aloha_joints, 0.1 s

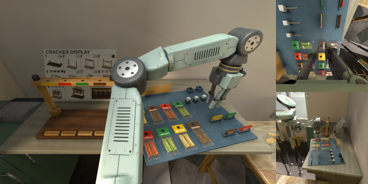R joints 14 115 80 83 66 102 -5, 491 -462 163, 0 0 -100, -99 11 0, 19. Torso joints 608. Base. Head -20 36. Camera 238 -30 494, 76 -28 -59, -34 -94 0
[0.248, 2.000, 1.402, 1.451, 1.151, 1.775, -0.094, 0.16, 0.608, 0.000, 0.000, 0.000, -0.349, 0.628]

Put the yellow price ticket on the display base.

[0.378, 1.963, 1.477, 1.332, 1.205, 1.743, -0.075, 0.16, 0.608, 0.000, 0.000, 0.000, -0.352, 0.628]
